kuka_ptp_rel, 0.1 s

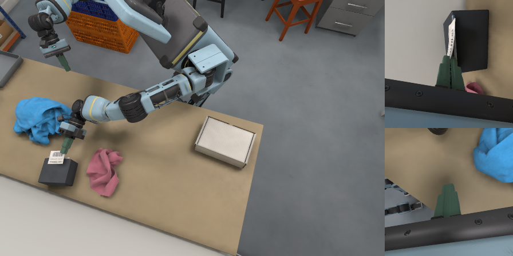R joints 137 47 -91 91 -59 71 -40, 578 -161 956, 7 57 -82, 99 -13 0, 0. L joints 128 2 -124 61 -148 85 12, 771 163 853, 77 60 -21, -32 8 -95, 0. Torso joints 287. Base. Camera 472 742 1848, -23 -33 -92, -84 55 1

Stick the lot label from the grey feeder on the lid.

R: GRIP(0.3)
L: PTP_REL {A1 -0.15, A2 0.05, A3 0.06, A4 -0.08, A5 -0.70, A6 -0.08, A7 1.42}
L: GRIP(0.0)
